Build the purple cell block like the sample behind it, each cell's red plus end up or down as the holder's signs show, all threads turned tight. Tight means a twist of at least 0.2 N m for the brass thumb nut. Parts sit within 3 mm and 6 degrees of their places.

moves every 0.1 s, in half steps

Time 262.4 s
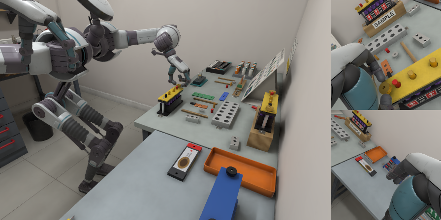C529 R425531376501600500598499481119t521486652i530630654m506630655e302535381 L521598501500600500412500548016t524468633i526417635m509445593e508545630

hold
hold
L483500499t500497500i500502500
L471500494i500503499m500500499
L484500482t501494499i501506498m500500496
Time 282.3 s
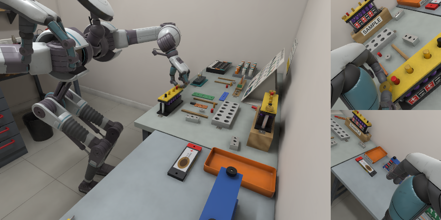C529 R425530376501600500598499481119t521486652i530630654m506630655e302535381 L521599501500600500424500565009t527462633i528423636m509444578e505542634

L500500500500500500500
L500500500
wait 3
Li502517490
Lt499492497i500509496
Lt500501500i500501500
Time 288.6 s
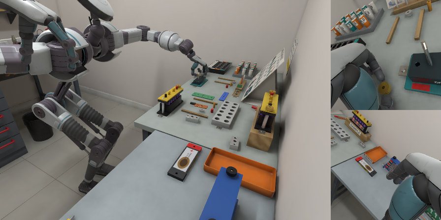C529 R425530376501600500598499481119t521486652i530630654m506630655e302535381 L568621612500600500401500484021t524470633i525413635m509445593e453553682

hold
hold
Lt500498500i500502500
Lt499495500i500505500
Lt500492500i501508500
Lt500490500i501510500
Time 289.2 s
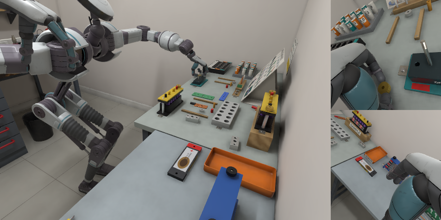C529 R425530376501600500598499481119t521486652i530630654m506630655e302535381 L568621612500600500401500484011t524464633i526420635m509445593e453553681

Li500505500
Lt500505499i500500499
Lt501503498i501503498m500500498
Lt501499498i501506497m500501496
L500498500
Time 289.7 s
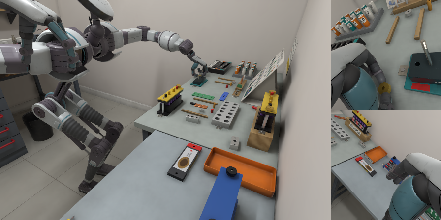C529 R425530376501600500598499481119t521486652i530630654m506630655e302535381 L568621612500600500401500484010t525465633i526423634m509446590e453553681

L500488500t500494498i501506498m500500496
L500474500t500494498i501506498m500500496
L500452500i501507498m500500496
L498430499m500500496
L497410495m500500496
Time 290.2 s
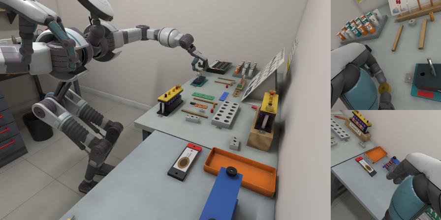C529 R425530376501600500598499481119t521486652i530630654m506630655e302535381 L568609612500600500401500484009t525464633i526423635m509446583e452551682

L495400488
L484406466t500494498m500500497
L473422441502504501500e522478489
L466450419502510501500m500499498e526480488
L459476406502516501500e529486487
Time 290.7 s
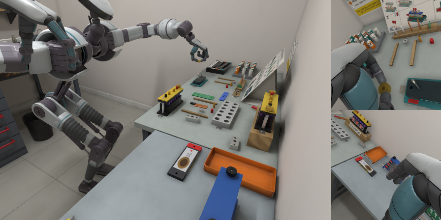C529 R425530376501600500598499481119t521486652i530630654m506630655e301534382 L562589597500600500401500489009t524464633i526423635m509445579e456547680

L455496400500518503500e533490486
L454498402499514502500
L454500399499512502500
L454500399500514500500
L455500400500514500500e550486468
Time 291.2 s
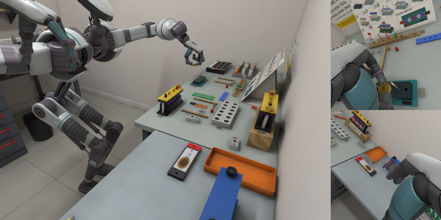C529 R425530376501600500598499481119t521486652i530630654m506630655e302535381 L549589570500600501400500503010t524464633i526423635m509445579e466545674

L455500400499514502500e552480462
L455500400499512502500
L454500402499512502500
L454502402500514500500e561486449
L455500400500514500500e563484443
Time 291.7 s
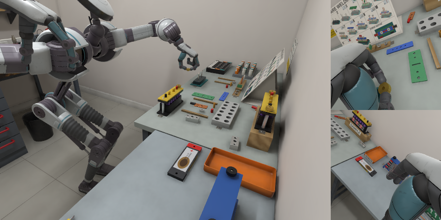C529 R425530376501600500598499481119t521486652i530630654m506630655e302535381 L537589544500600500401500515010t524464633i526423635m509445579e482541662

L455500400499512502500e564480436
L455498400499512502500
L454498399500514500500
L455500400500514500500e562486422
L455500400499512502500e559482414
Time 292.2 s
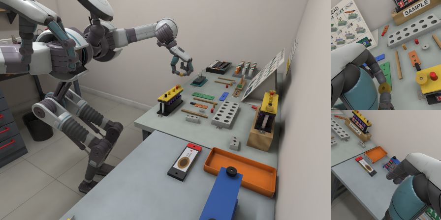C529 R425530376501600500598500481119t521486652i530630654m506630655e302535381 L524589517500600500404500526010t524464633i526423635m509445579e499536642

L455500400499512502500e555480408
L455500400500514500500e552484406
L454500402500514500500e548488402
L454500402500512500500e545490399
L455500400497512500500e537490393
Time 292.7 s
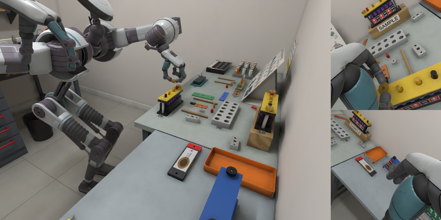C529 R425530376501600500598500481119t521486652i530630654m506630655e302535381 L512589490500600501407500538010t524464633i526423635m509445579e513532615

L455500400497514500500e532492396
L455500403500514500500e526488394
L458500410500512500500e521494400
L463500420497510500500e513494415
L474506447497506500500e507500441
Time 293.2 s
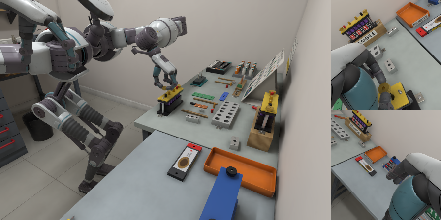C529 R425531376501600500598500481119t521486652i530630654m506630655e302535381 L501589465500600500412500547010t524464633i526423635m509445579e520529588

L488510474500504500500e504504470
L496506492e504508493
Le502506501
L500500500497500500500
L500500500
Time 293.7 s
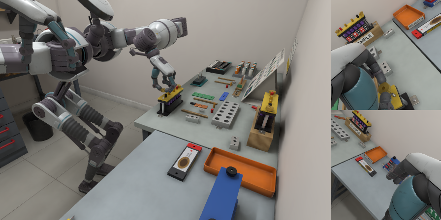C529 R425530376501600500598499481119t521486652i530630654m506630655e302535381 L500590463500600500412500548010t524464633i526423635m509445579e520530584

hold
hold
L500504500
L500508500501500498500
L500510500
L500510500501500498500
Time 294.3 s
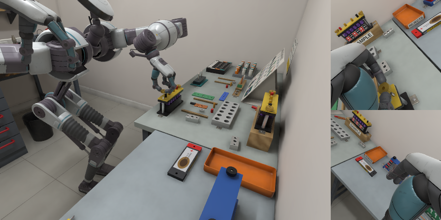C529 R425530376501600500598499481119t521486652i530630654m506630655e302535382 L500591463500600500412500548010t524464633i526423635m509445579e521531584

L500512500
L501510498
L501510498
L500510500501500498500
L500510500
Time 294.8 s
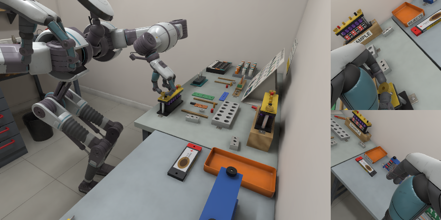C529 R425530376501600500598499481119t521486652i530630654m506630655e302535381 L500595463501600501412501548010t524464633i526423635m509445579e521533583

L500510500
L500510500
L500510500
L500510500e500498500
L500510500
